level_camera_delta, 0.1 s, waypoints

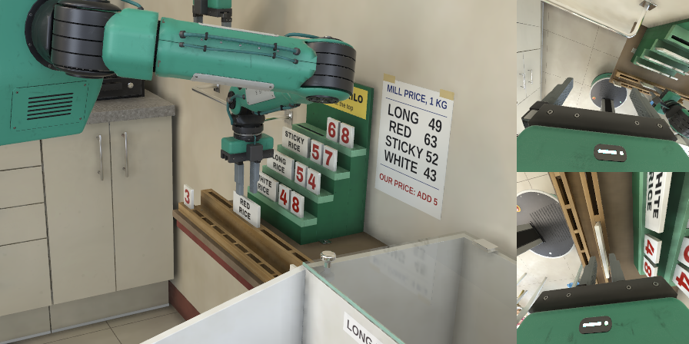R -13 556 1561, 0 100 -1, 88 0 47, 24. L -114 276 1884, 0 100 0, 62 0 -78, 110. Base. Camera 675, 1 31 95, 100 -2 0

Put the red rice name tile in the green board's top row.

R500517500500500500500 L500500500500500500500 B500500500
